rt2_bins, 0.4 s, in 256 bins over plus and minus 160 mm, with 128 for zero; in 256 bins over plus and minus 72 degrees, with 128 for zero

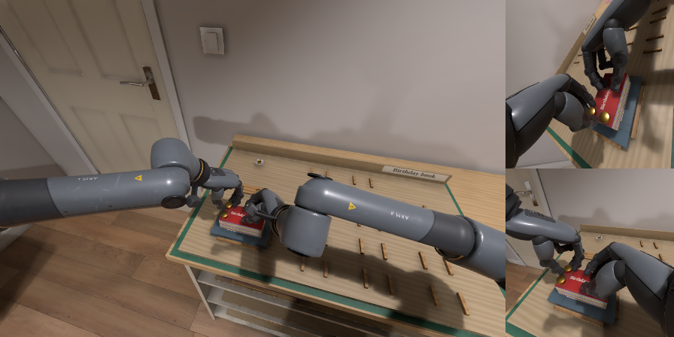R 457 25 93, 14 60 -79, 97 -23 0, 14, tips 17 32 124, 25 62 124, 6 62 125, -13 40 66. L 491 81 87, -1 0 -100, -57 82 1, 15, tips 15 -30 124, 25 -62 125, 6 -61 125, -13 -40 66. Base. Camera 132 3 558, 73 2 -68, 3 -100 0

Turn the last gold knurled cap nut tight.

0 128 128 128 128 128 128 215 128 128 128 128 128 128 128 128 128 128 128 128 128 128 128 128 128 134 255 129 118 124 128 132 127 128 132 126 128 128 125 128 128 128
